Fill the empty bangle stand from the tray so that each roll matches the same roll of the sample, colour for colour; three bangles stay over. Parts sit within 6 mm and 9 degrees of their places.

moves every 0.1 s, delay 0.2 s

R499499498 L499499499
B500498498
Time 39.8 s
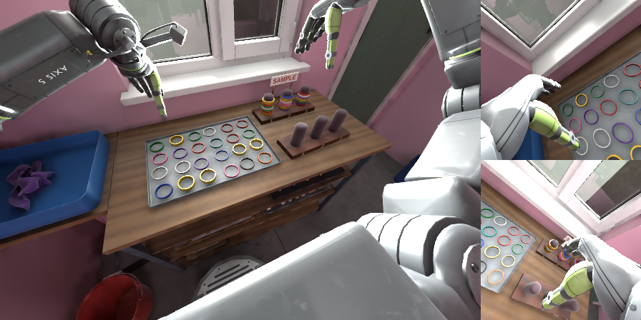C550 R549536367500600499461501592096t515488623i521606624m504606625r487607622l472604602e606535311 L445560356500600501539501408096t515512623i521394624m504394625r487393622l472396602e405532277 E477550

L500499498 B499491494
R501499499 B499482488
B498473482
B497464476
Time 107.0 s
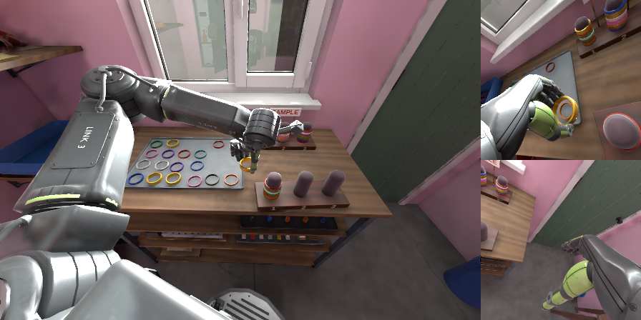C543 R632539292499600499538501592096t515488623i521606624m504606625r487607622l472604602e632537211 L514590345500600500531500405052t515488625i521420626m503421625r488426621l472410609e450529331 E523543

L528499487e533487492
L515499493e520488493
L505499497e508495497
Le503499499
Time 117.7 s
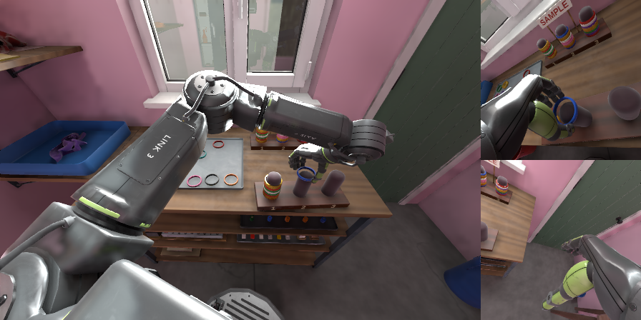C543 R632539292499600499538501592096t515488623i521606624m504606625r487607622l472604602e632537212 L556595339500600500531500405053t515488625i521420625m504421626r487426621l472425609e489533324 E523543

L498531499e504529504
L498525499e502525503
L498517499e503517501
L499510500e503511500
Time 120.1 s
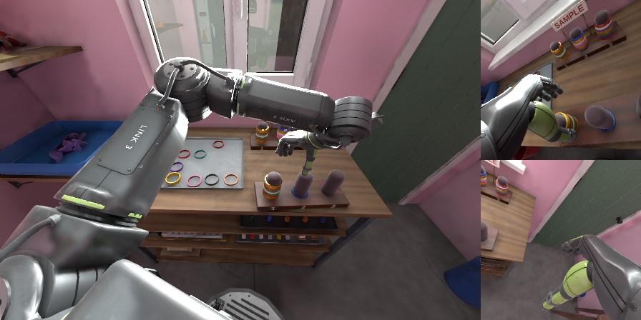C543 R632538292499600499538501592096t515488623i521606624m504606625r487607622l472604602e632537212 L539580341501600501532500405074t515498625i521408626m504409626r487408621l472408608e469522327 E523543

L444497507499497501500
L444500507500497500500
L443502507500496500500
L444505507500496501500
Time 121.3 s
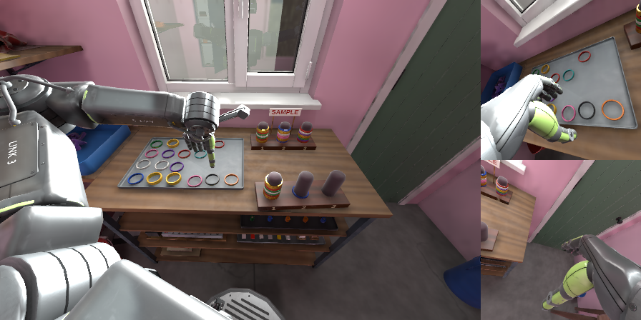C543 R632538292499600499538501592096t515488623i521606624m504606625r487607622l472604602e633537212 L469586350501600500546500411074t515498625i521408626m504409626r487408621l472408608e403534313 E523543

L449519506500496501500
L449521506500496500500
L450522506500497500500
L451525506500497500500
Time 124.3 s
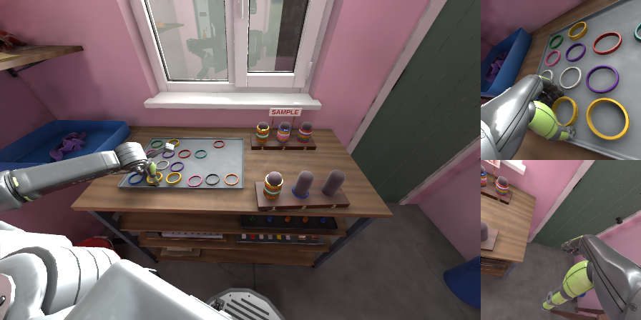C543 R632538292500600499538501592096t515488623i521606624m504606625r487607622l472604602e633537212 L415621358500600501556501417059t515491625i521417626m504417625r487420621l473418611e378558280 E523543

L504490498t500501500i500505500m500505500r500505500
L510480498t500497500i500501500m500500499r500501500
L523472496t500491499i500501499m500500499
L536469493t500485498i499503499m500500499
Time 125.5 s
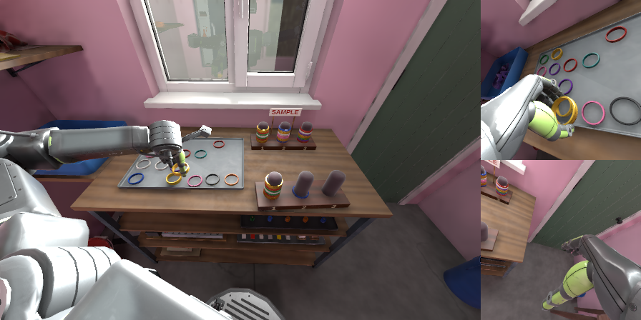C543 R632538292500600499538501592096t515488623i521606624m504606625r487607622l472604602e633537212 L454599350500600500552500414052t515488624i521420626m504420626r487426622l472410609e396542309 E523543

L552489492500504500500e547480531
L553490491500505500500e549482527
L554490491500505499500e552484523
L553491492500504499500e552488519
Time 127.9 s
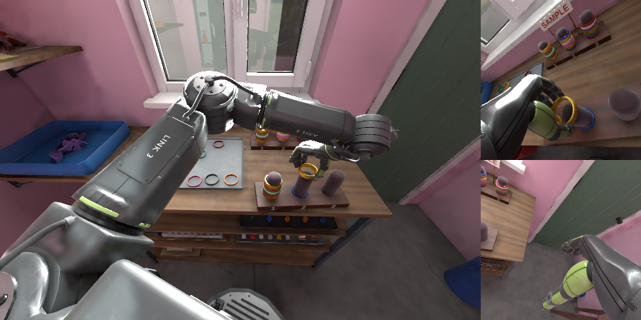C543 R632539292499600499538501592096t515488623i521606624m504606625r487607622l472604602e632537212 L556590339500600500531500405052t515488625i521420626m504420626r487426622l472410609e488531323 E523543

hold
hold
L499499499
hold
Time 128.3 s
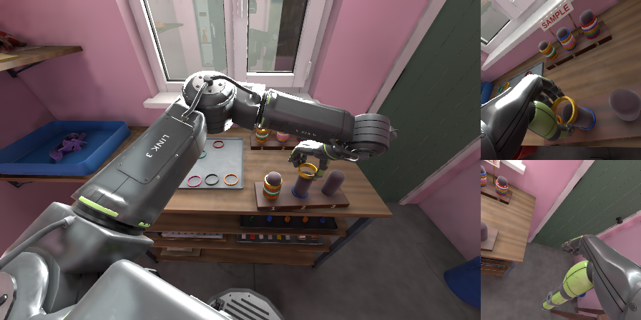C543 R632539292499600499538501592096t515488623i521606624m504606625r487607622l472604602e632537212 L556589339500600500531500405052t515488625i521420626m504420626r487426622l472410609e488531323 E523543

L499502499
L499506500
L500514500
L499523500
L499529500
L499533499e505524503
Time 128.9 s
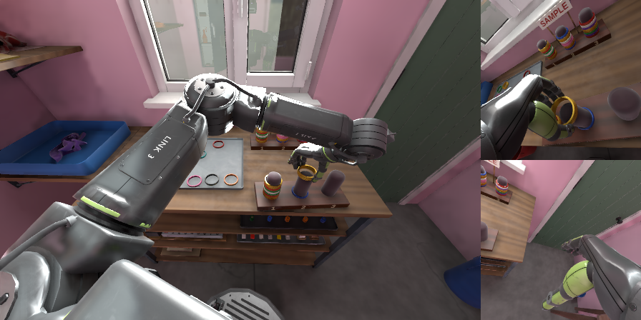C543 R632539292499600499538501592096t515488623i521606624m504606625r487607622l472604602e632537212 L556594339500600500531500405052t515488625i521420626m504420626r487426622l472410609e489534324 E523543

L498531499e503528504
L498527499e504523502
L498520500e502516501
L499513499e503514500
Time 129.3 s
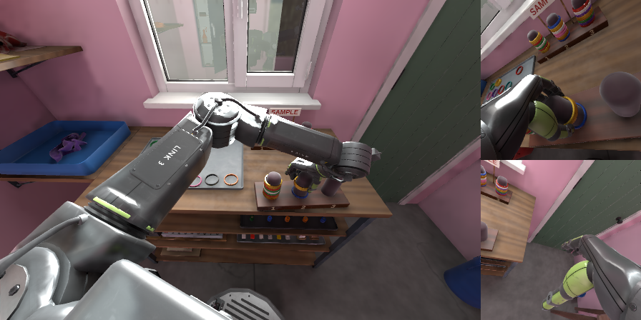C543 R632539292499600499538501592096t515488623i521606624m504606625r487607622l472604602e632537212 L556607339500600500531500405052t515488625i521420626m504420626r487426622l472410609e489542325 E523543

L499506499e502510500
L498502499
L498500500
hold
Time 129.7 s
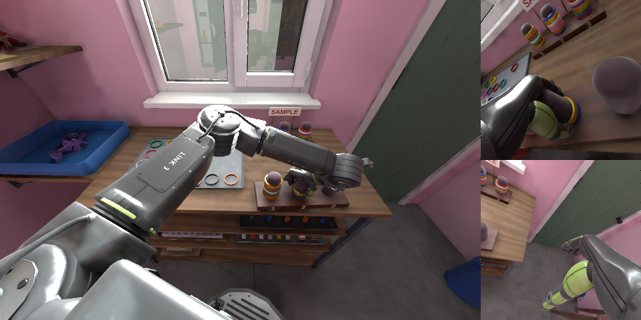C543 R632538292499600499538501592096t515488623i521606624m504606625r487607622l472604602e632537212 L556613339500600500531500405052t515488625i521420626m504421626r487426622l472410609e490548326 E523543

hold
L499499500t500494500i500503500m500502500
Lt500501500i500501500m500501500
L499498500t500502500i500498500m500498500r500498500l500498499
L499496500t500504500i500496500m500496500r500495500l500496498
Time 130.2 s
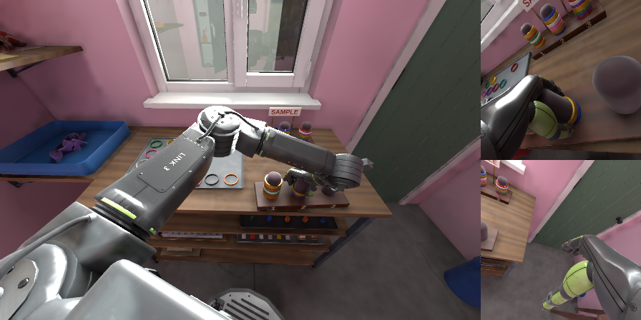C543 R632538292499600499538501592096t515488623i521606624m504606625r487607622l472604602e632537212 L556613339500600500531500405054t515489625i521420626m504420626r487426622l472410609e490548326 E523543

L498488500t500509500i500488500m500488500r500483500l500492497
L498478500t500511500r500485500l500493497
L499463499t500506499i500493499m500493499r500488500l499496499
L498450499t500501499l500501501
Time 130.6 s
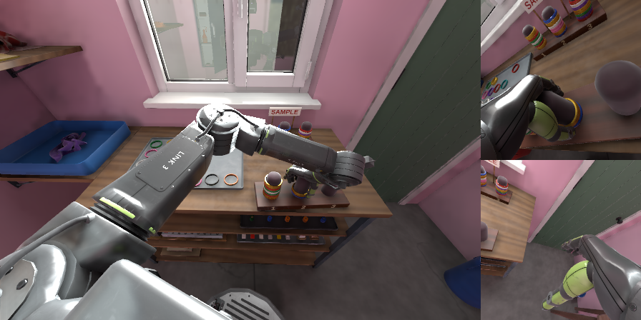C543 R632539292499600499538501592096t515488623i521606624m504606625r487607622l472604602e632537212 L556610339500600500531500405067t515495625i521412626m504413626r487416622l473407608e489547326 E523543

L491445501t500498500
L482449502e484465499
L469458505500497500500e475463500
L457468507500495501500e466466501
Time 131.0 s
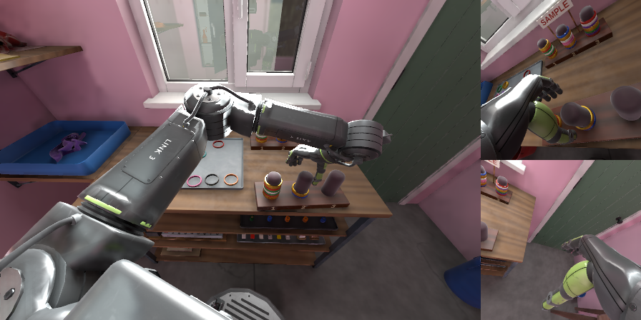C543 R632539292499600499538501592096t515488623i521606624m504606625r487607622l472604602e632537212 L552587339500600500531500405074t515498624i521408625m504409625r487409622l473408608e484532326 E523543

L449480508500493501500e458474503
L446489508499491500500e459474499
L444497508499489500500e459474495
L444502508500489500500e459484497
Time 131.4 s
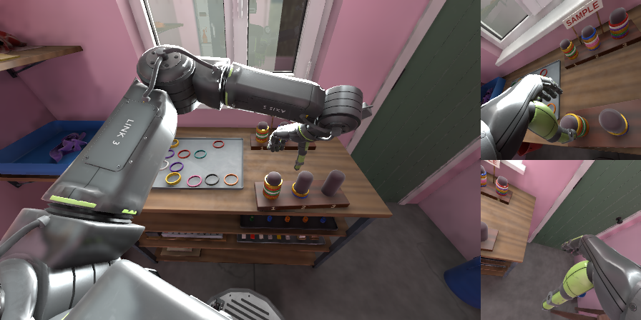C543 R632538292499600499538501592096t515488623i521606624m504606625r487607622l472604602e632537212 L535578342500600501538500408074t515498625i521408625m504409625r487409622l473408608e472522326 E523543

L445508508500488501500e459497501
L445511508500487501500
L446514508500487501500
L447516508500487500500
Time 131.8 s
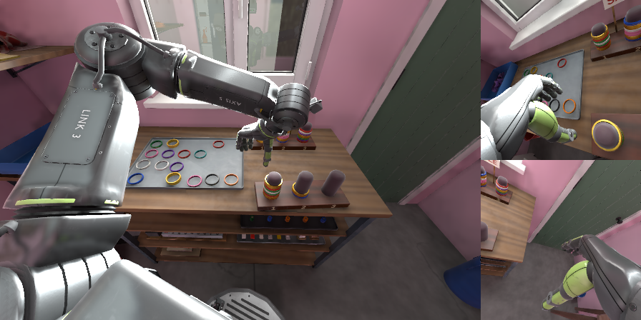C543 R632538292499600499538501592096t515488623i521606624m504606625r487607622l472604602e632537212 L512580346500600500554500416074t515498625i521408625m504409625r487409622l473408608e453515325 E523543

L448519507500487500500
L449522507500487501500
L451525507500488501500
L451527507500488500500e467516494
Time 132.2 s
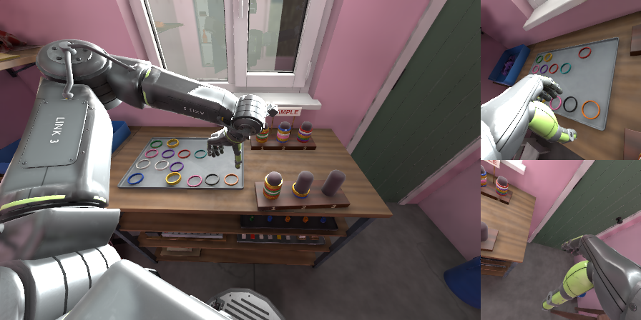C543 R632538292499600499538501592096t515488623i521606624m504606625r487607622l472604602e633537212 L487589349500600500571500429074t515498625i521408625m504409625r487409622l473408608e432522325 E523543

L453530506500489500500e467521494
L456531506500490500500e470525494
L459534506500490500500
L464534505500492501500
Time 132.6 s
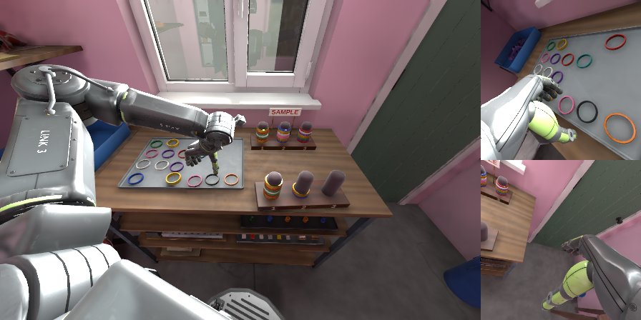C543 R632538292499600499538501592096t515488623i521606624m504606625r487607622l472604602e633537211 L467602352500600500581500442074t515498625i521408625m504409625r487409622l473408608e417531323 E523543

L474528503500495501500
L484520501500497500500
L492509500
L497502500501499500500
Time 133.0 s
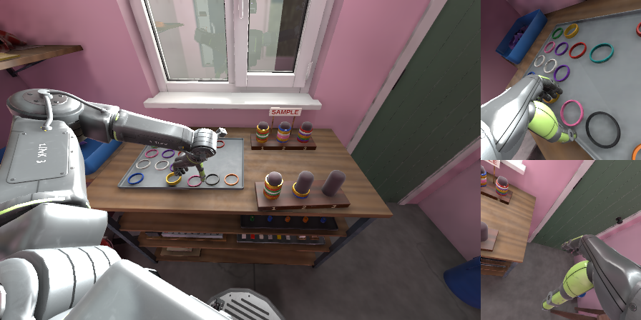C543 R632538292499600499538501592096t515488623i521606624m504606625r487607622l472604602e633537211 L457614354500600499586500449074t515498625i521408625m504409625r487409622l473408608e412537321 E523543

hold
L500499499
hold
hold
L500499499
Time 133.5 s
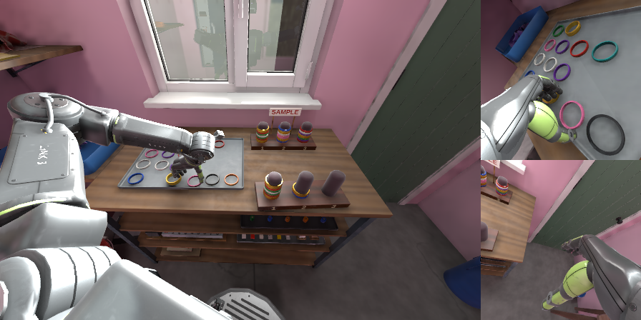C543 R632538292499600499538501592096t515488623i521606624m504606625r487607622l472604602e633537212 L455616354500600500586500450074t515498625i521408625m504409625r487409622l473408608e411538321 E523543

L501499499
hold
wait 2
L500506499t500496500i500506500m500505500r500505500l500506501
L502513499l500506501
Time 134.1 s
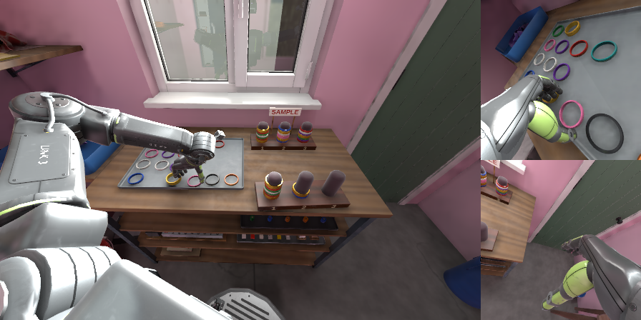C543 R632538292499600499538501592096t515488623i521606624m504606625r487607622l472604602e633537212 L456615354500600500586500450074t515498625i521408625m504409625r487409622l473408608e411538321 E523543

L502514499t500496500i500507500m500505500l499504500
L500511499t500496500i500506500m500505500r500505500l499499499
Lt500496500i500506500m500505500r500505500l499497498
Lt500496500i500506500m500505500r500505500l499494498
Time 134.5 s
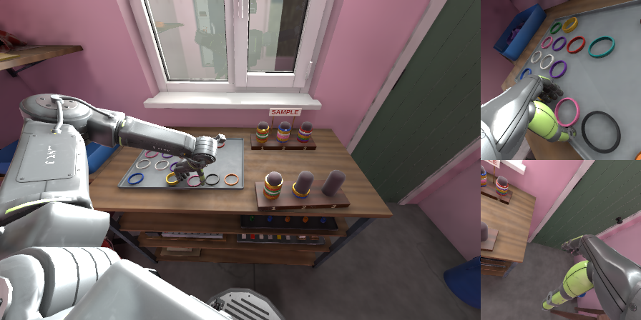C543 R632538292499600499538501592096t515488623i521606624m504606625r487607622l472604602e633537212 L456620354500600500586500450065t515494625i521414625m504413625r487413622l474417611e413540322 E523543

L499501499t500496500i500505500m500505500r500505500l499492498
Lt500496500i500505500m500505500r500505500
L500500500t499500500i500500501m500505500r500505500e498506500
L500497499m500505500r500505500e497505499
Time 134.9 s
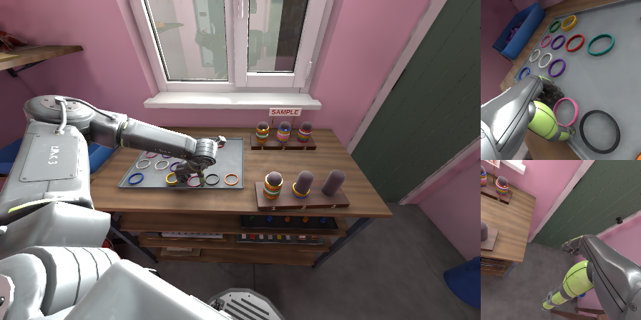C543 R632538292499600499538501592096t515488623i521606624m504606625r487607622l472604602e633537212 L456621354500600500586500450057t515492625i521420625m504419625r487420622l473413610e413541323 E523543

L501489499t500499500i500501500m500499500r500504500e497500498
L505479498t501493500i500503499m500499500
L516468496500501500500t501488499i500505499m500501500
L527462493500503500500t501487499i500506499m500503499e516477505
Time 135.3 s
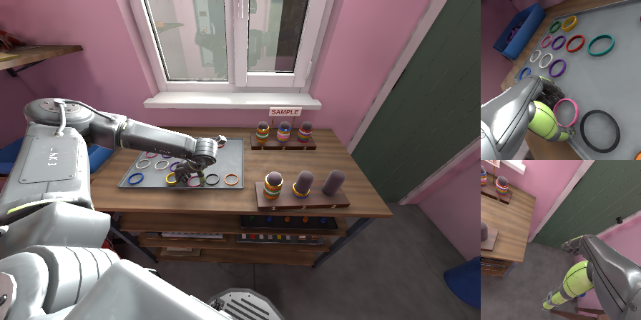C543 R632538292499600499538501592096t515488623i521606624m504606625r487607622l472604602e633537211 L457618354500600500586500450056t515492625i521421626m504422625r487425622l472410609e412541322 E523543

L536463492500505500500e525474508
L542468490500508500500t500489499i500509499m501506499r500502500
L546474490499510500500
L548477490499512500500
